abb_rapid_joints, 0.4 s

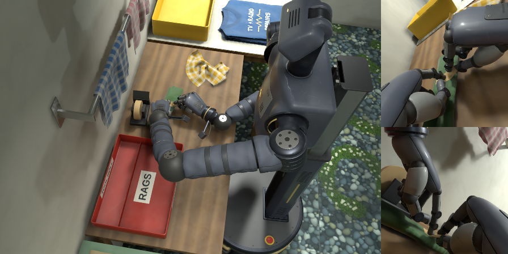R joints -16 13 -38 105 86 68 -84, 434 -180 815, 72 -39 -58, 51 -27 82, 0, tips 14 41 125, 17 52 126, 7 45 62, -10 43 56, -22 42 51. L joints 75 11 -114 80 -76 17 150, 476 -123 792, 2 -17 -98, -11 98 -17, 0, tips 32 -78 94, 30 -111 121, 5 -40 64, -10 -38 59, -22 -37 55. Torso joints 706. Base. Camera 316 765 2099, 3 -54 -84, -99 -10 3
T_ROB_R: MoveAbsJ [-15.5,13.1,-38.2,105.0,86.3,68.4,-83.8], vmax, fine, tool0;
T_ROB_R: g_MoveTo 0.0;
T_ROB_R: Set_thumb [13.6,40.9,124.5];
T_ROB_R: Set_index [16.5,52.1,125.8];
T_ROB_R: Set_middle [6.5,45.0,62.5];
T_ROB_R: Set_ring [-10.0,43.2,55.9];
T_ROB_R: Set_little [-21.8,41.6,51.1];
T_ROB_L: MoveAbsJ [75.2,11.1,-113.6,79.6,-76.4,16.8,150.0], vmax, fine, tool0;
T_ROB_L: g_MoveTo 0.0;
T_ROB_L: Set_thumb [32.4,-78.2,94.3];
T_ROB_L: Set_index [29.8,-110.7,121.1];
T_ROB_L: Set_middle [5.3,-40.0,64.0];
T_ROB_L: Set_ring [-9.7,-37.6,58.7];
T_ROB_L: Set_little [-21.6,-37.3,54.7];
Set_torso [706.4];
Set_base [0.0,0.0,0.0];

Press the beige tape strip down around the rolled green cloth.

T_ROB_R: MoveAbsJ [-15.8,13.0,-38.5,104.8,85.9,68.7,-83.4], vmax, fine, tool0;
T_ROB_R: Set_thumb [16.5,60.0,117.0];
T_ROB_R: Set_index [19.5,33.7,117.3];
T_ROB_R: Set_middle [6.5,44.7,63.1];
T_ROB_R: Set_ring [-10.1,43.4,55.7];
T_ROB_R: Set_little [-21.1,40.8,51.9];
T_ROB_L: MoveAbsJ [75.3,10.6,-114.1,79.1,-76.6,17.0,150.3], vmax, fine, tool0;
T_ROB_L: Set_thumb [32.3,-78.4,94.1];
T_ROB_L: Set_index [28.7,-106.8,122.0];
T_ROB_L: Set_middle [5.4,-39.7,64.2];
T_ROB_L: Set_ring [-9.8,-37.7,58.6];
T_ROB_L: Set_little [-21.3,-37.3,54.6];
Set_base [0.3,0.0,0.0];
